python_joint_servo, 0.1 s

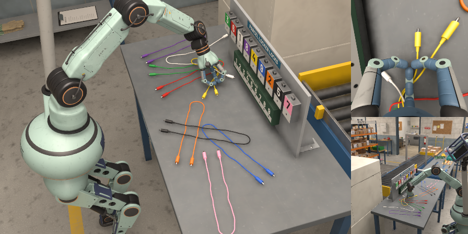R joints -17 38 85 -46 50 -90, 585 51 861, 25 -46 -85, -68 55 -49, 8, tips 0 -12 133, 10 6 133, -10 5 132. Torso joints 218. Base. Camera 71 -1322 2088, 16 70 -70, 96 -28 -6
arm.servo_j([-0.294, 0.667, 1.487, -0.807, 0.868, -1.570])
arm.gripper.move(0.008)
arm.move_thumb(0.000, -0.012, 0.133)
arm.move_index(0.010, 0.006, 0.133)
arm.move_middle(-0.010, 0.005, 0.132)
torso.move(0.218)
base.move(0.000, 0.000, 0.000)

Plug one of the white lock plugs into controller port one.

arm.servo_j([-0.295, 0.650, 1.490, -0.793, 0.878, -1.581])
arm.gripper.move(0.010)
arm.move_thumb(0.000, -0.014, 0.133)
arm.move_index(0.012, 0.007, 0.133)
arm.move_middle(-0.012, 0.007, 0.132)
